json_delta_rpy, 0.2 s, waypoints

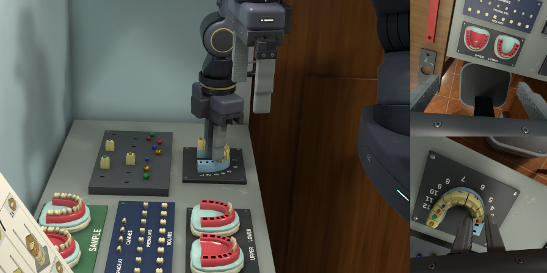R 431 -192 46, 0 0 -100, -32 95 0, 16. L 451 96 275, 0 0 -100, 0 -100 0, 110. Base. Camera 686 934 580, -19 -90 -40, -98 19 4

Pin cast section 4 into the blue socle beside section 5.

{"right": {"position": {"x": 0.0, "y": 0.4, "z": -5.7}, "rotation": {"roll": 0.0, "pitch": -0.1, "yaw": 0.0}, "grip": 0.13}, "left": {"position": {"x": -0.2, "y": 0.0, "z": 0.1}}, "base": {"forward": -0.1, "left": 0.0, "turn_left": 0.0}}
